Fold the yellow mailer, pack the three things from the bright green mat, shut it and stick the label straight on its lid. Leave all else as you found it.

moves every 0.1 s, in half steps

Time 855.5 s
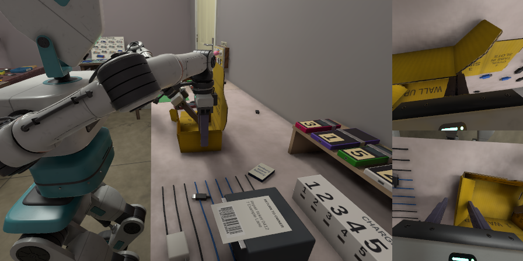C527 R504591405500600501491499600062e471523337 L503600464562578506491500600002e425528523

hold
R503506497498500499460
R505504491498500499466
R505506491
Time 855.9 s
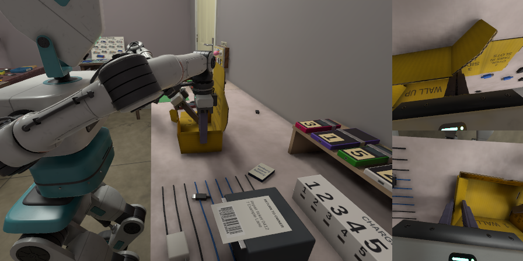C527 R504591406500600501491499600023e471523338 L503600463562579504493500600002e425528523

R504512493
R504518493
R504526495
R504532495
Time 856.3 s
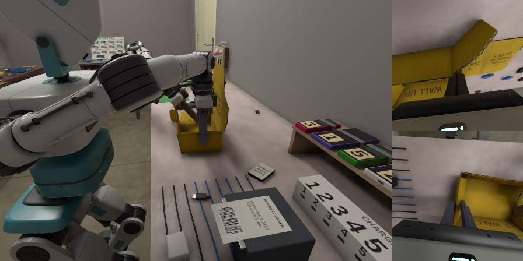C527 R504592405501600501491499600019e471523337 L503600463562579505493500600002e425528523

R503532497
hold
hold
hold
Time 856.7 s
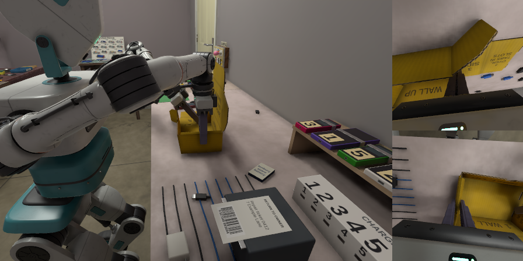C527 R504592405501600501491499600014e471523337 L503600463562579505493500600002e425528523

hold
R504532501
R503536503
R503538503
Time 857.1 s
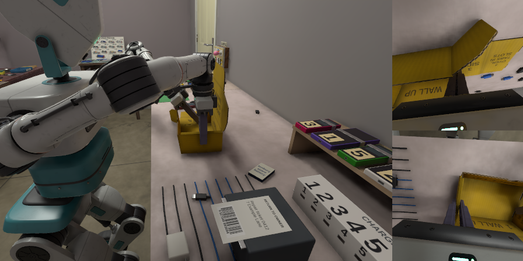C527 R504593404501600501491500600011e471524337 L503600463562579505493500600002e425528523

hold
hold
hold
hold
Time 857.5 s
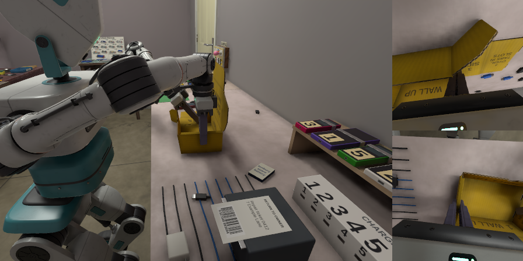C527 R504593404501600500491500600009e471524337 L503600463562578505493500600002e425528523

hold
hold
hold
L506504502499500502500
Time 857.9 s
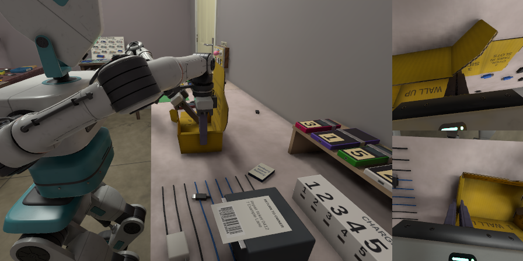C527 R504593404501600500491500600009e471524337 L503600463562578505493500600002e425528523

hold
hold
hold
L504504501
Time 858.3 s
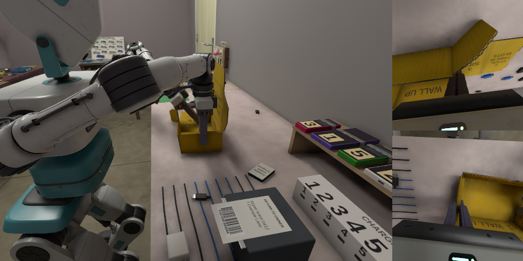C527 R504593404501600500492500600009e471524337 L503600463562579504493500600002e425528523

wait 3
R502536507501498502506 L504504501500500500513
R503540505
R503546505 L504500501499500502500
R503550505 L499480502500498508500
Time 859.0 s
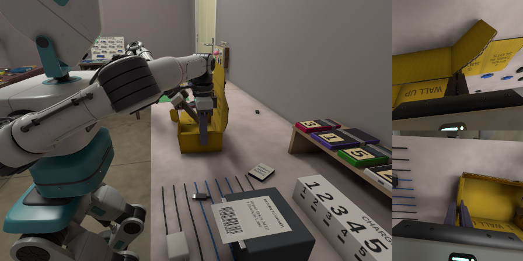C527 R505594404501600500491500600010e471524337 L503599463561579505492500600014e425528523

R503556503 L495454503
R499542502 L493426502
R500534500499500502506 L494410498498500501500e474468495
L493420473490502506500
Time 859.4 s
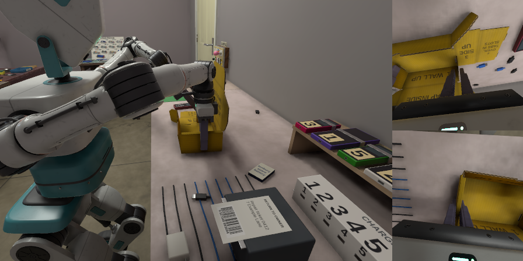C527 R505599404500600500491500600010e472526337 L501582463559581503492502600015e420523523

R500524500 L492440446483504510500
L490468425473504513500
L488490409469506514500
L487498405467506514500e523496484
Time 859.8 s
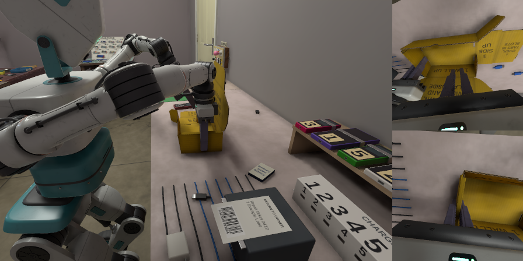C527 R505599404500600500491500600010e472526337 L498575445550585484495521598015e423520519

L487498405465506515500e523498485
L487498405465506515500
L487498405467508516500
L487498405467508516500
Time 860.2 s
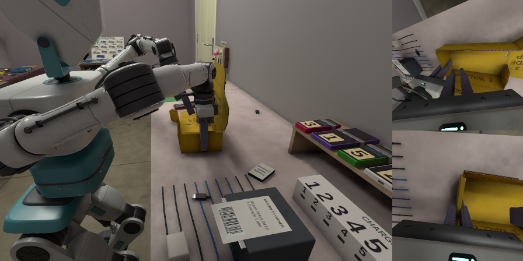C527 R505599404500600500491500600010e473526337 L494574423538583460496545589015e430520516

L485496405465506513500e531514486
L486496407465506513500e529514485
L486500413467508514500
L492518440478506511500
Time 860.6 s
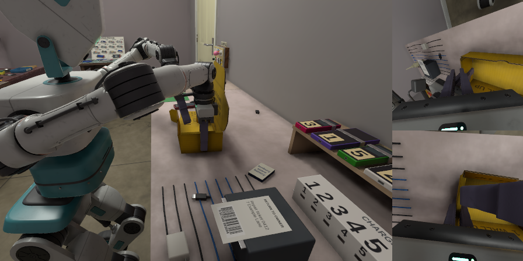C527 R505599404500600500491500600010e473526337 L491574404528575439494564576015e437524512

L496532470488502505500
L499524489
hold
hold
R498518499500500500506
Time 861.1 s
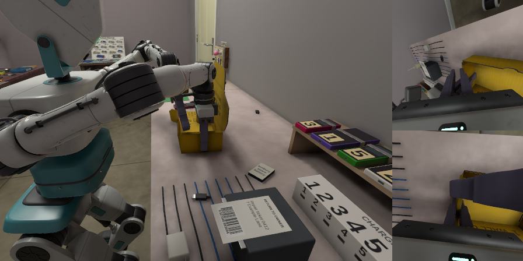C527 R505599404500600500491500600010e473526337 L490578401527573437493567574015e439526511

hold
hold
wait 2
L500500500
hold
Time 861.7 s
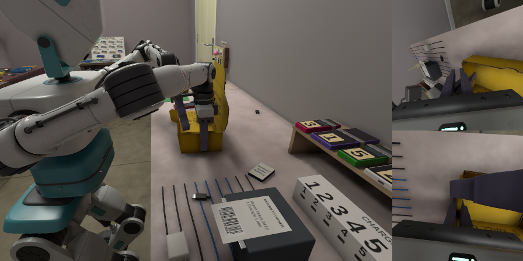C527 R505599404501600500491500600010e472526337 L490578401527573437493567574015e439526511

L500500500
hold
hold
R498514499499500502507 L502512499
R498510499 L502522499
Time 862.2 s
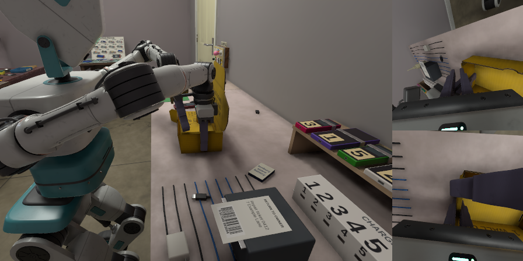C527 R505599404501600500491500600010e472526337 L490579401527573437493567574015e439527511

L500526500
L501530502
L502540501
L502548501
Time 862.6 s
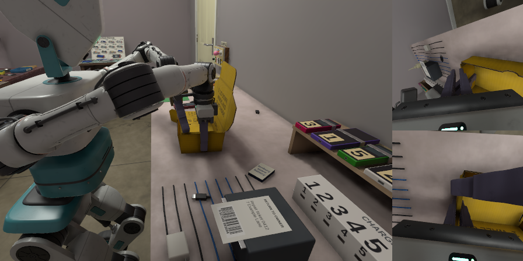C527 R505599404501600500491500600010e473527337 L490580401528571435494569572012e439528512

R498508501499500502507 L501550502e508504494
hold
hold
L501552502
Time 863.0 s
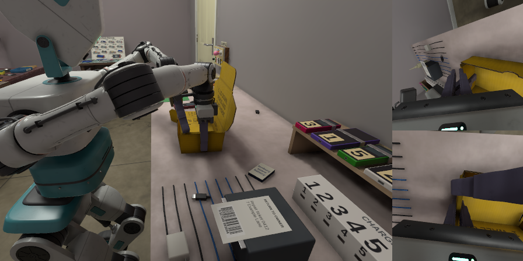C527 R505599404501600500491500600010e473527337 L490580401528570434494570572011e439528513

L501556502
L501556502
L501556502
hold
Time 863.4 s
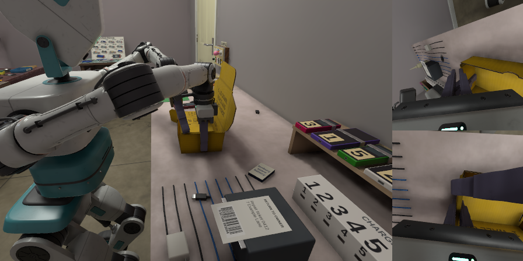C527 R505599404501600500491500600010e473527337 L490580401528570434495570571011e439528513

hold
hold
L501558502
L501560502
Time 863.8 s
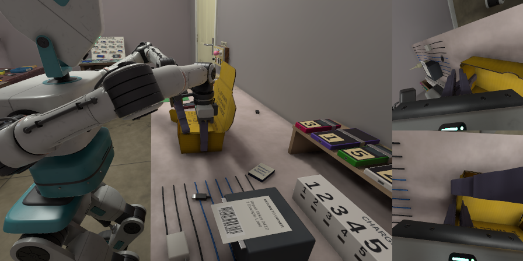C527 R505599404501600500491500600010e473527337 L490580401528569434495570571011e439528513

hold
hold
hold
hold
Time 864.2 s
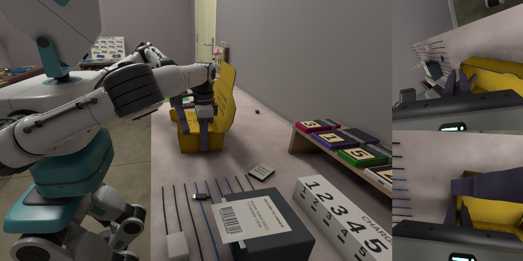C527 R505599404501600500491500600010e473527337 L490580401528569434495570571010e439529513

hold
L501562504
hold
hold
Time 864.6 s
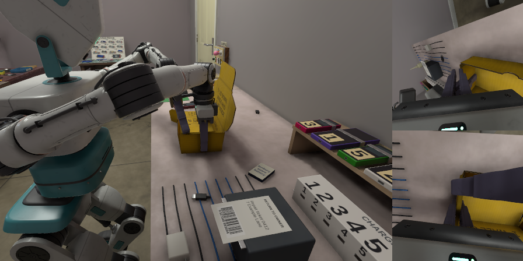C527 R505600404501600500491500600010e473527337 L490581401528569433495570571010e439529513

hold
hold
hold
hold
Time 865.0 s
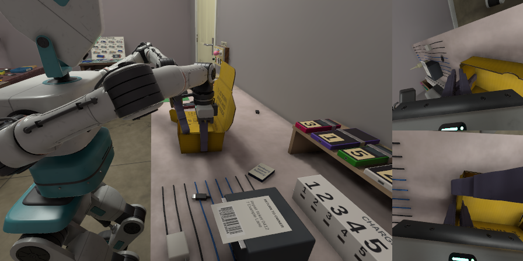C527 R505600404501600500491500600010e473527337 L490581401528569433495570571010e439529513

L501562502
R500506500 L501564502
hold
hold
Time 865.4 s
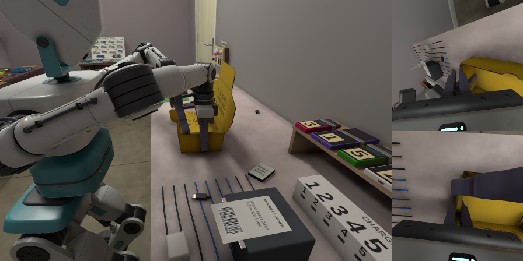C527 R505600404501600500491500600010e473527337 L490581401528569433495570571010e439529513

hold
hold
hold
hold
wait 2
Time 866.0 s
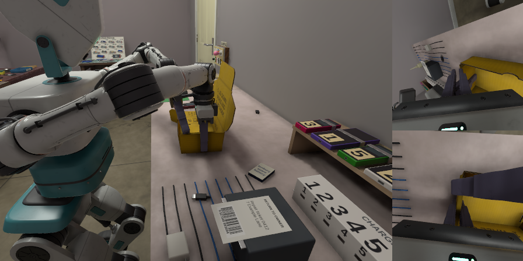C527 R505600404501600500491500600010e473527337 L490581401528569433495570571010e439529513

hold
hold
hold
hold
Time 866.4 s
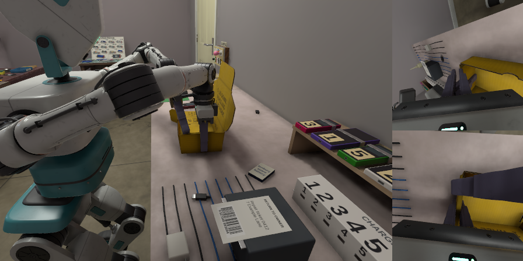C527 R505600404501600500491500600010e473527337 L490581401528569433495570571010e439529513

R502512501499500502490 L501530504511500505490
R506518502 L501498511
L495478542513500506500
R506518500 L487464577514500504500e456490533
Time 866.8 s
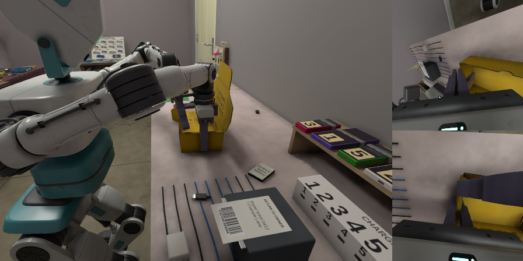C527 R505600405500600500492500600010e473527338 L489577407526574438493566575000e438528514

L474474595523500506500e452484532
R504518495500498500500 L467498590533502509500e464480517
L465508590537504510500e470480510
L462508591537504510500e471480507
